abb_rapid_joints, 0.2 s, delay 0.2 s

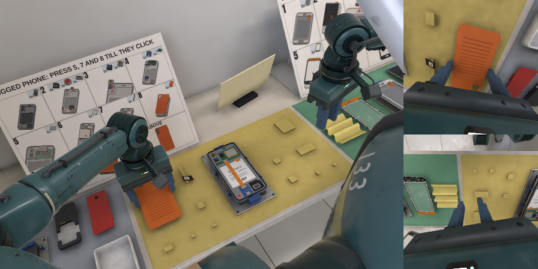R joints 82 58 -88 121 -97 88 -126, 385 -221 920, 0 0 -100, -17 99 0, 30. L joints 82 41 -100 93 83 -75 50, 482 196 841, 0 0 -100, 6 100 0, 78. Torso joints 392. Base. Camera 39 223 1422, 66 -26 -70, -47 -87 -13
T_ROB_R: MoveAbsJ [81.7,57.5,-88.1,120.8,-96.7,87.8,-126.4], vmax, fine, tool0;
T_ROB_R: g_MoveTo 30.0;
T_ROB_L: MoveAbsJ [81.7,40.8,-99.9,92.9,82.6,-75.2,50.1], vmax, fine, tool0;
T_ROB_L: g_MoveTo 78.1;
Set_torso [392.3];
Set_base [0.0,0.0,0.0];

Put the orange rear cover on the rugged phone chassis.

T_ROB_L: MoveAbsJ [82.0,41.0,-99.7,93.1,82.8,-75.6,50.1], vmax, fine, tool0;
T_ROB_L: g_MoveTo 75.0;
Set_base [-0.1,-0.1,0.0];
